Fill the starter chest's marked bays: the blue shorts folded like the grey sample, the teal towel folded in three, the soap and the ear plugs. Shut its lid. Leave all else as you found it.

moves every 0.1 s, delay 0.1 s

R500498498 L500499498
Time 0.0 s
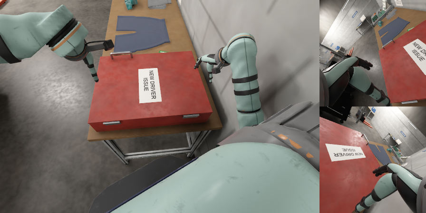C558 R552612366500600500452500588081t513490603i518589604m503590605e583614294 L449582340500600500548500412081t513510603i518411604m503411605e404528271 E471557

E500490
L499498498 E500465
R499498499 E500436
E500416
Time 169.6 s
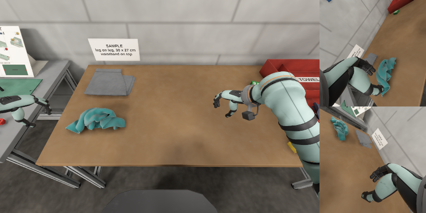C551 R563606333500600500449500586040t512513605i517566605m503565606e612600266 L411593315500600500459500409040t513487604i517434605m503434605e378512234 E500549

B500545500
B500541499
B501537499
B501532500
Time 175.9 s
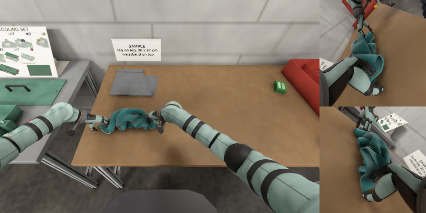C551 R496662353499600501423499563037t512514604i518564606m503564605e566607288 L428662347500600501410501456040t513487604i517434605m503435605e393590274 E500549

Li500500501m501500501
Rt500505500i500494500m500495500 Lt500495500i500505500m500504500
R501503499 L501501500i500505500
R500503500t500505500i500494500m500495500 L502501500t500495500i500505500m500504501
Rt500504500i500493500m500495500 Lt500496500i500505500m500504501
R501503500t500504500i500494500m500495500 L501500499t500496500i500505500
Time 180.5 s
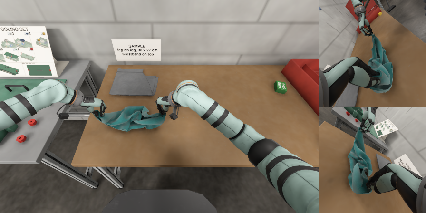C551 R508631349500600500423500563000t512537604i517537603m503544605e582602289 L438631345500600500410500456000t514469605i518458605m503458603e384573274 E500549

L501498499
hold
hold
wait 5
R504492499 L503492499
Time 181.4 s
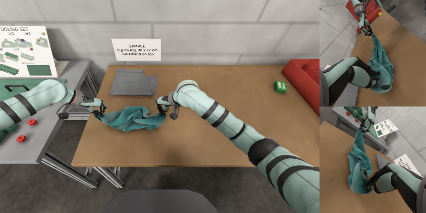C551 R508631349500600500423500563000t512537604i517537603m503544605e582602289 L438631345500600500410500456000t514469605i518458605m503458603e384573274 E500549

R508484499 L506484499500499500500
R512477499 L508476500500498500500
R515471499 L510470500500497500500
R517467499 L511467499500497500500
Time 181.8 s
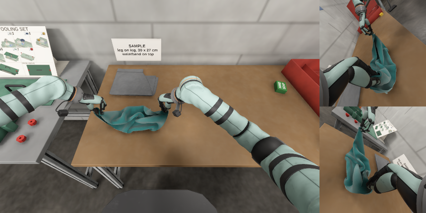C551 R511624349500600500423500564000t512537604i517537603m503544605e586598291 L440623346500600500411500454000t514469605i518458605m503458603e383568275 E500549

R518465499 L511465500500497500500
R518464499 L512464500500497500500
R518464499 L512464500500497500500
R518464499e512481507 L512464500500497500500
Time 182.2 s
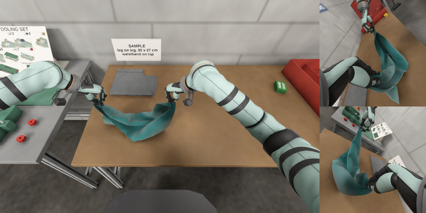C551 R519609349499600500423499564000t512537604i517537603m503544605e593590295 L445608346500600500413500450000t513469605i518458605m503458603e382560277 E500549

R518464499e511481507 L511463500500497500500
R518464499 L511463500500496500500
R518464500 L512464500500497500500
R518463499 L512464500500497500500
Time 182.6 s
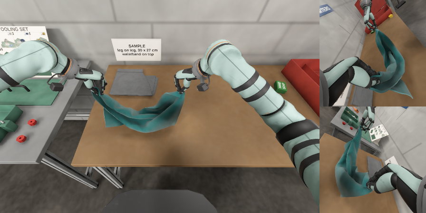C551 R526593349500600500423500564000t512537604i517537603m503544605e599581297 L449593347500600500416500445000t513469605i518458605m503458603e383552280 E500549

R518464499 L511464500500497500500
R518465499 L511464500500497500500
R518464499e509478503 L512464500500497500500
R518463499e507478503 L512464500500496500500
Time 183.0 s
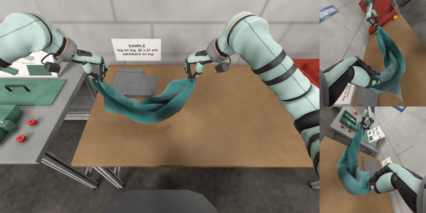C551 R534578349500600500423500564000t512537604i517537603m503544605e605570299 L454577347500600500419500442000t513469605i518458605m503458603e386545283 E500549

R518464499 L511464500500496500500
R518464499 L511463500500497500500
R517465499 L511464500500497499500
R515469499 L510469499501497499500
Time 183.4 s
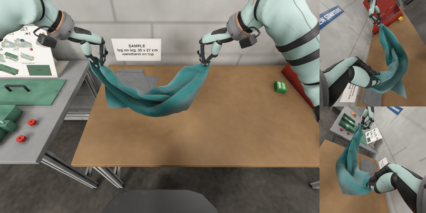C551 R542562349499600500423500564000t512537604i517537603m503544605e609559299 L459562348500600500422499437000t513469605i518458605m503458603e389537287 E500549

R513473499 L508474499501498500500
R510479498 L506479499500498500500
R507485498 L504485499
R503492499 L502492499
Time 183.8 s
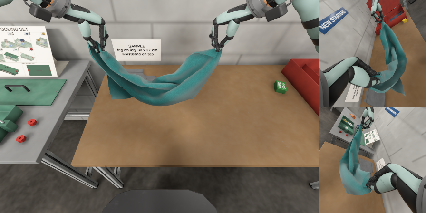C551 R547552349499600500423500563000t512537604i517537603m503544605e610552298 L462552348500600500424500435000t513469605i518458605m503458603e392532289 E500549

hold
hold
hold
hold
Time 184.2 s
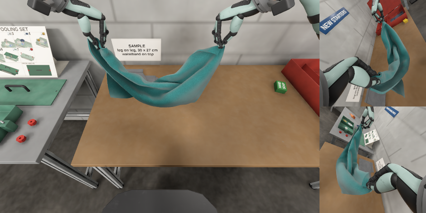C551 R547551349500600500423500564000t512537604i517537603m503544605e610551298 L462551348500600500424500435000t513469605i518458605m503458603e392532289 E500549

hold
R500499498 L500499498
hold
hold
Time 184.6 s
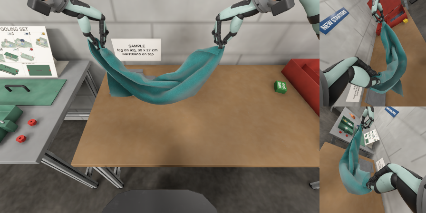C551 R547551349500600500423500563000t512537604i517537603m503544605e610551298 L462551348500600500424500435000t513469605i518458605m503458603e392532289 E500549

hold
hold
hold
hold
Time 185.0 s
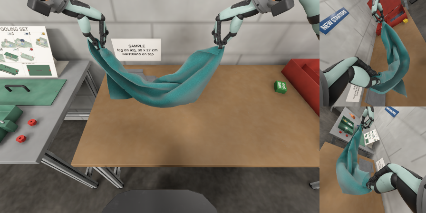C551 R547551349500600500423500564000t512537604i517537603m503544605e610551298 L462551348500600500424500435000t513469605i518458605m503458603e392532289 E500549

hold
hold
hold
hold
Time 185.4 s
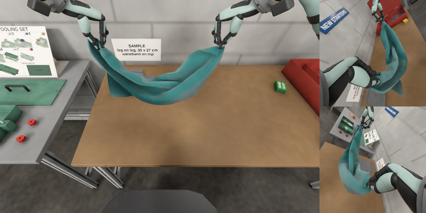C551 R547551349500600500423500564000t512537604i517537603m503544605e610551298 L462551348500600500424500435000t513469605i518458605m503458603e392532289 E500549

hold
hold
hold
hold
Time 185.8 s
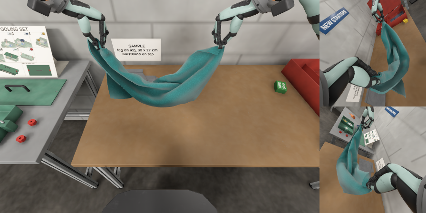C551 R547551349500600500423500564000t512537604i517537603m503544605e610551298 L462551348500600500424500435000t513469605i518458605m503458603e392532289 E500549

hold
hold
hold
hold
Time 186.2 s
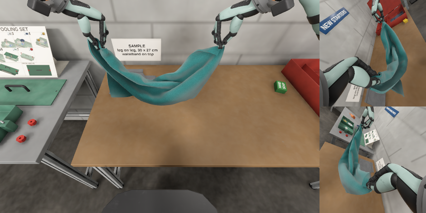C551 R547551349500600500423500564000t512537604i517537603m503544605e610551298 L462551348500600500424500435000t513469605i518458605m503458603e392532289 E500549

hold
hold
hold
hold
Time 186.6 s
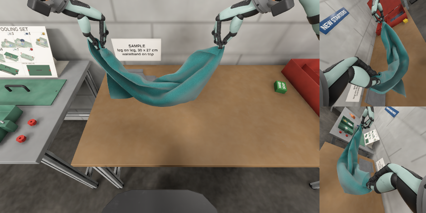C551 R547551349500600500423500564000t512537604i517537603m503544605e610551298 L462551348500600500424500435000t513469605i518458605m503458603e392532289 E500549

hold
hold
hold
hold
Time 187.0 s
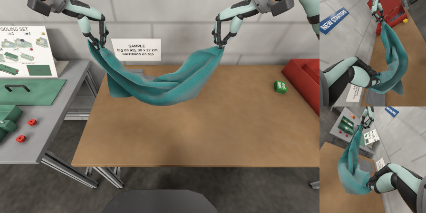C551 R547551349500600500423500564000t512537604i517537603m503544605e610551298 L462551348500600500424500435000t513469605i518458605m503458603e392532289 E500549

hold
hold
hold
R503498498500499500500 L496498499
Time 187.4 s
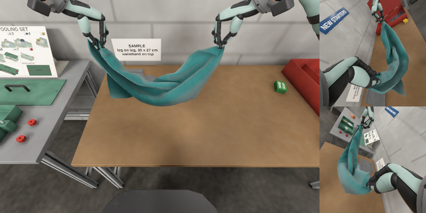C551 R547551349500600500423500564000t512537604i517537603m503544605e610551298 L462551348500600500424500435000t513469605i518458605m503458603e392532289 E500549

R506498498 L493498498500501501500
R510498499500498500500e501505499 L490498498500502501500
R512499499 L488498499500502500500
R513499499500498500500 L486499499500502500500
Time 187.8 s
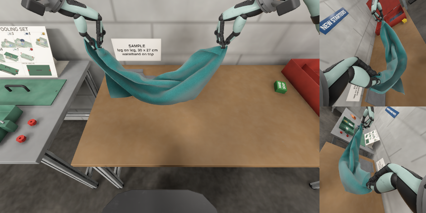C551 R551551349499600500421500562000t512537604i517537603m503544605e612553297 L459551348500600500423500436000t513469605i518458605m503458603e390533287 E500549

R515498498500497500500 L484499498500502500500
R515498498501497500500 L484498498500503500500
R515499499500497499500 L484498499
R513499499500498499500 L486499499500502500500
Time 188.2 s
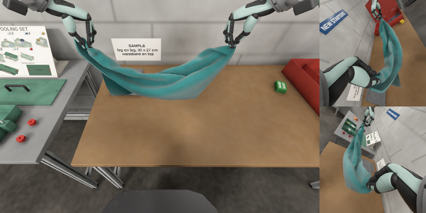C551 R557551349499600500419499558000t512538604i517537603m503544605e615553295 L452550348500600500421500439000t513469605i518458605m503458603e388533284 E500549

R511498499500498500500 L488499499500502500500
R508498499 L491498498
R506498499 L494498498500501501500
hold
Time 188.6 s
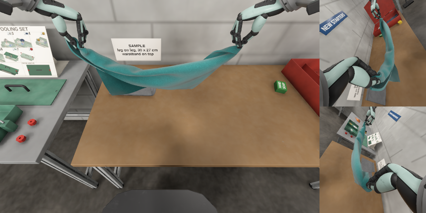C551 R561551349499600500418500557000t512538604i517537603m503544605e616553293 L447550348500600500419500441000t513469605i518458605m503458603e386534282 E500549

R501499498
L500499499
hold
Li496528483
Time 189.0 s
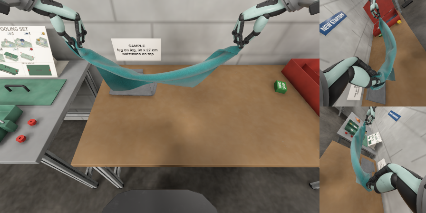C551 R562551349499600500418500557000t512538604i517537603m503544605e616553293 L447551348499600500419500441000t513469605i518458605m503458603e386534282 E500549

hold
hold
hold
hold
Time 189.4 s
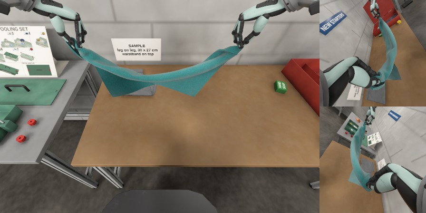C551 R562551349500600500418500557000t512538604i517537603m503544605e616553293 L447551348499600500419500441000t513469605i518459605m503458603e386534282 E500549

hold
hold
hold
hold
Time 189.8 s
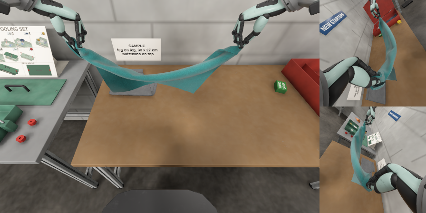C551 R562551349500600500418500557000t512538604i517537603m503544605e616553293 L447551348499600500419500441000t513469605i518459605m503458603e386534282 E500549

hold
hold
hold
hold
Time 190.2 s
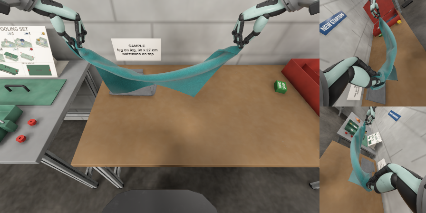C551 R562551349500600500418500557000t512538604i517537603m503544605e616553293 L447551348499600500419500441000t513469605i518459605m503458603e386534282 E500549

hold
hold
hold
hold
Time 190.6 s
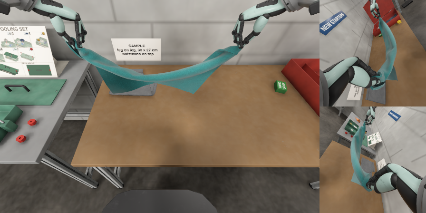C551 R562551349500600500418500557000t512538604i517537603m503544605e616553293 L447551348499600500419500441000t513469605i518459605m503458603e386534282 E500549

hold
hold
hold
hold
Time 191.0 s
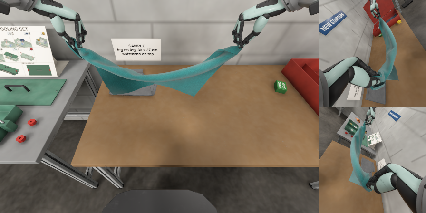C551 R562551349500600500418500557000t512538604i517537603m503544605e616553293 L447551348499600500419500441000t513469605i518459605m503458603e386534282 E500549

hold
hold
hold
R497494499502499500500 L502506499
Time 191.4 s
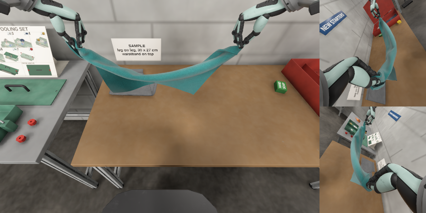C551 R562551349500600500418500557000t512538604i517537603m503544605e616553293 L447551348499600500419500441000t513469605i518459605m503458603e386534282 E500549

R494488500504499500500 L504514499500501500500
R491483501505500500500 L506522499500502500500
R488480501506500500500 L508528499500502500500
R485477502507500500500 L511531499500502500500
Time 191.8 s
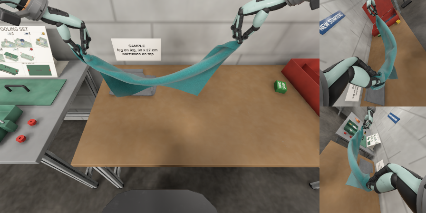C551 R559546350500600506417496556000t512538604i517537603m503544605e614550295 L449559348499600500418499443000t513469605i518459605m503458603e386538283 E500549

R484476502508500500500e487493511 L512532500501502500500
R484476502509500500500 L514533500501502500500
R484476502509500500500 L515532500500502499500
R484476502508500500500 L517532500500503499500
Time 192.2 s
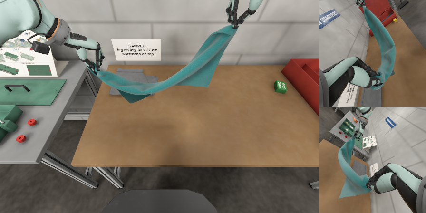C551 R552536352500598518417490555000t512538604i517537603m503545605e609546299 L455574348500600500416500445000t513469605i518459605m503458603e387546285 E500549

R484477502508500500500 L517531500500503500500
R483477502508500501500 L517530500500503500500
R482477502508500501500 L518529501501503500500
R482478502509500500500 L520528501501504500500
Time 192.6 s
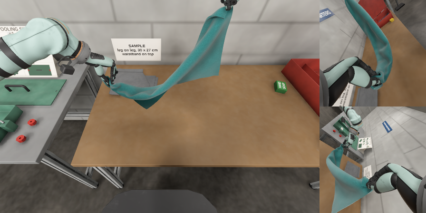C551 R544526354499596529417483554000t512538603i517537603m503545605e603541303 L462588349500600500414500450000t514469605i518458605m503458603e391555289 E500549

R482478502509500500500e483493509 L522528500500505500500
R482478502509500500500e482494509 L523527500500505500500
R482479502510500500500e483495508 L524526501501505500500
R481479502510500501500e482495508 L526526502501504500500
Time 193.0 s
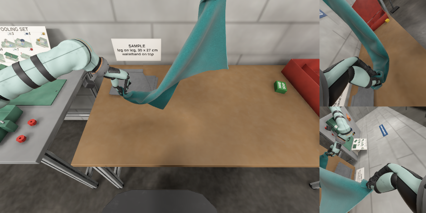C551 R536517356500591542417476551000t512538603i517537603m503545605e596537306 L472602350500600500410500456000t514469605i518458605m503458603e398564294 E500549

R481480502509500501500 L526525502500504500500
R483482501509500500500 L524520501500504500500
R486485500508500500500 L521516501501504500500
R489488500506500500500 L517512500501503500500
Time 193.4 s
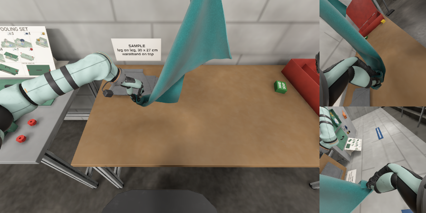C551 R528509358499585553417469547000t512538603i517537603m503545606e590534309 L483612351500600499408499462000t514469605i518458605m503459603e406570298 E500549

R492491500504500500500 L512508499501502500500t505459474
R496495499 L506503499
hold
hold
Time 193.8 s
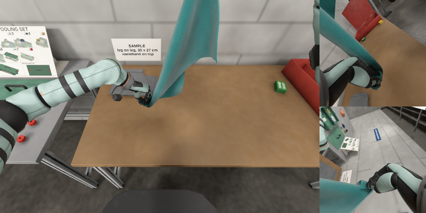C551 R525506358499582557417467546000t511538603i517537603m503545606e588533309 L487616352500600500407500464000t514469605i518458605m503459603e409572299 E500549

hold
Lt504463478i497523486m501506496
Lt501485493i499504497m500492501
Lt499514499i500479501m500477502
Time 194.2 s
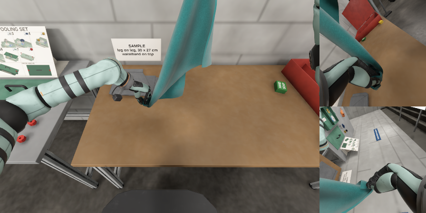C551 R525506358499582557417467546000t511538603i517537603m503545606e588534309 L487616352500600500407500464000t514469605i518458606m503458603e409572299 E500549

Lt499525499i500473500m500473502
Lt500530500i499474499
Lt500518500i500484499m500488500
Lt500506500i500494499
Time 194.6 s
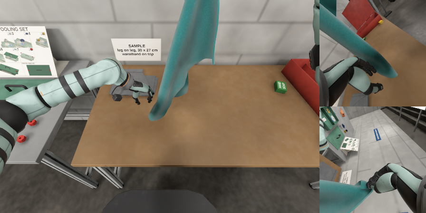C551 R525506358499582557417467546000t511538603i517537603m503545606e588534309 L487616352500600500407500464047t513491604i518431606m503432605e409572299 E500549

hold
hold
hold
hold
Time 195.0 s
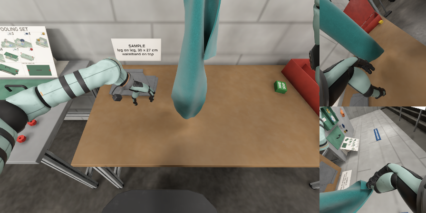C551 R525506358499582557418467546000t511538603i517537603m503545606e588534309 L487616352500600500407500464053t513494604i518428605m503428605e409572299 E500549

hold
L499496499
L496493498
L493489497
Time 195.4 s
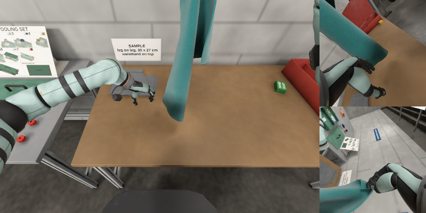C551 R525506358499582557418467546000t511538603i517537603m503545606e588534309 L487615352500600500407500464053t513494604i518428605m503428605e408571299 E500549

L490485497
L487483496
L484483495
L483483494
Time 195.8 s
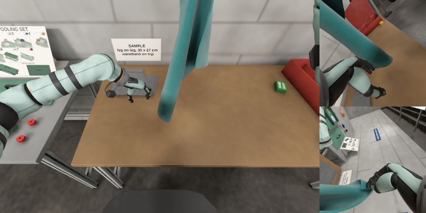C551 R525506358499582557417467546000t511538603i517537603m503545606e588534309 L482609351500600501407500464053t513494604i518428605m503428605e403567297 E500549

L483483494
L483484493
L482485492
L482486491
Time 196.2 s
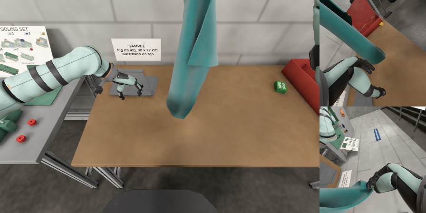C551 R525506359499582557417467546000t511538603i517537603m503545606e588534309 L474602348500600501407500464053t513494604i518428605m503428605e396563293 E500549

L482486490
L481486490
L480487490
L481489490
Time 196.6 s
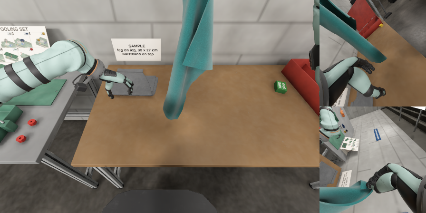C551 R525506359499582557417467546000t511538603i517537603m503545606e588534309 L466597345500600501407500464053t513494604i518428605m503428605e391560289 E500549

L484491490
L487493492
L491495494
L495496495
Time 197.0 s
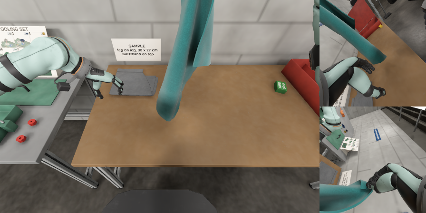C551 R525506359499582557417467546000t511538603i517537603m503545606e588534309 L458594341500600501407500464053t513494604i518428605m503428605e386556282 E500549

hold
hold
hold
hold
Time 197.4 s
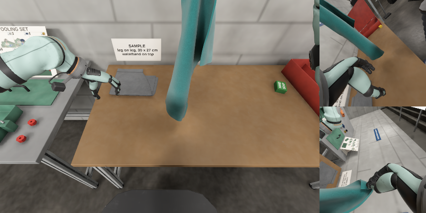C551 R525506359499582557417467546000t511538603i517537603m503545606e588534309 L457593340500600500407500464053t513494604i518428605m503428605e385556282 E500549

hold
L501499499
hold
hold
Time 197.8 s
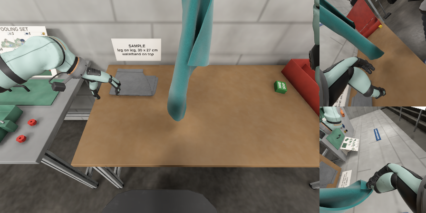C551 R525506359499582557417467546000t511539603i517537603m503545606e588534309 L458593340500600500407500464053t513494604i518428605m503428605e385556282 E500549

hold
hold
hold
hold
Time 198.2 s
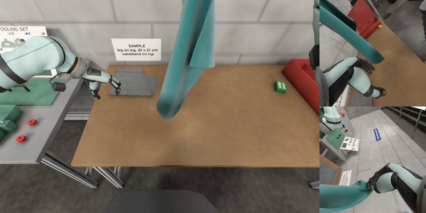C551 R525506359499582557417467546000t511539603i517537603m503545606e588534309 L458593340500600500407500464053t513494604i518428605m503428605e385556282 E500549

hold
hold
hold
hold
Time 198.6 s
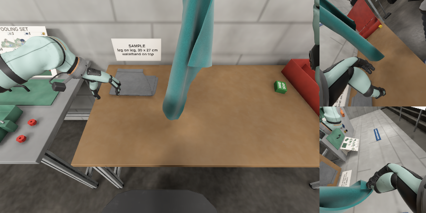C551 R525506359499582557417467546000t511539603i517537603m503545606e588534309 L458593340500600500407500464053t513494604i518428605m503428605e385556282 E500549

hold
hold
hold
hold
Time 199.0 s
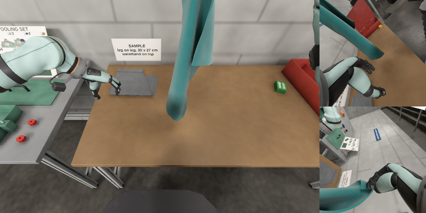C551 R525506359499582557417467546000t511539603i517537603m503545606e588534309 L458593340500600500407500464053t513494604i518428605m503428605e385556282 E500549

hold
hold
hold
hold
